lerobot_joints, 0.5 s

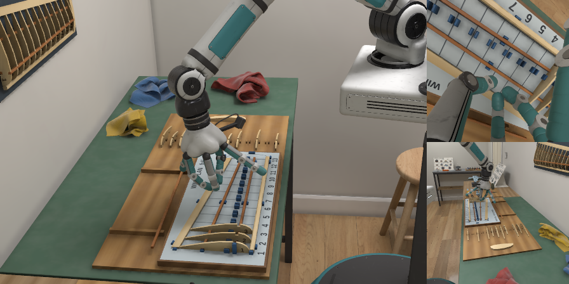R joints -50 47 85 11 57 -37, 401 469 91, -21 -1 -98, 16 99 -4, 12, tips 0 -14 147, 112 -36 130, 8 11 146, -8 11 146, -112 -37 129. Torso joints 717. Base. Camera -86 1622 840, 34 -82 -46, -93 -36 -5
{"j1.pos": -50.1, "j2.pos": 46.6, "j3.pos": 85.2, "j4.pos": 10.7, "j5.pos": 56.9, "j6.pos": -37.0, "grip.pos": 8, "thumb_x.pos": 0.0, "thumb_y.pos": -14.4, "thumb_z.pos": 146.7, "index_x.pos": 112.4, "index_y.pos": -36.2, "index_z.pos": 129.7, "middle_x.pos": 8.4, "middle_y.pos": 11.4, "middle_z.pos": 146.2, "ring_x.pos": -8.1, "ring_y.pos": 11.2, "ring_z.pos": 146.3, "little_x.pos": -112.5, "little_y.pos": -36.5, "little_z.pos": 129.1, "t1.pos": 717.5, "forward.pos": 0.0, "left.pos": 0.0, "turn_left.pos": 0.0}

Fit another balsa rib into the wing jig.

{"j1.pos": -38.1, "j2.pos": 43.2, "j3.pos": 90.8, "j4.pos": 9.2, "j5.pos": 51.0, "j6.pos": -27.4, "grip.pos": 8, "thumb_x.pos": 0.0, "thumb_y.pos": -14.8, "thumb_z.pos": 146.5, "index_x.pos": 112.9, "index_y.pos": -36.3, "index_z.pos": 129.6, "middle_x.pos": 8.2, "middle_y.pos": 11.3, "middle_z.pos": 146.1, "ring_x.pos": -8.1, "ring_y.pos": 11.4, "ring_z.pos": 146.3, "little_x.pos": -112.5, "little_y.pos": -36.8, "little_z.pos": 128.9, "t1.pos": 717.5, "forward.pos": -0.1, "left.pos": 0.0, "turn_left.pos": 0.0}
